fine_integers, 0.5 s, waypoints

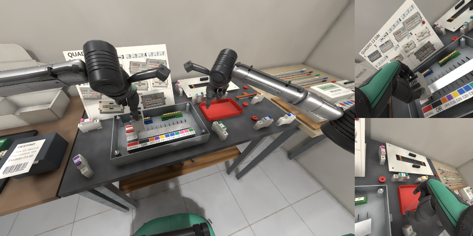R 538 -227 103, -1 1 -100, 86 -51 -1, 35, tips 15 13 124, 15 81 125, 6 44 74, -10 40 66, -21 39 59. L 461 75 145, 0 1 -100, -99 -14 0, 23, tips 15 -20 124, 15 -73 125, 6 -45 63, -10 -42 56, -22 -42 51. Base. Head -9 38. Camera 144 -15 426, 69 -12 -72, -15 -99 2
53822,-22671,10317,-27231,-15445,63,3454,1456,1255,12440,1462,8053,12537,618,4366,7419,-970,4010,6590,-2119,3893,5948,46139,7497,14533,-23637,20575,129,2310,1496,-2047,12420,1512,-7252,12523,613,-4464,6305,-1031,-4191,5628,-2199,-4219,5103,0,0,0,-1553,6650

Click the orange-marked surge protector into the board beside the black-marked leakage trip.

57702,-39092,10387,-29539,-10672,66,3508,1470,1250,12441,1464,8073,12539,620,4367,7430,-974,3972,6560,-2125,3903,5870,46093,7465,14268,-23839,20319,227,784,1708,-4276,11859,1770,-5190,11951,613,-4414,6370,-1004,-4175,5657,-2160,-4220,5085,-3,5,-1,-1539,6639
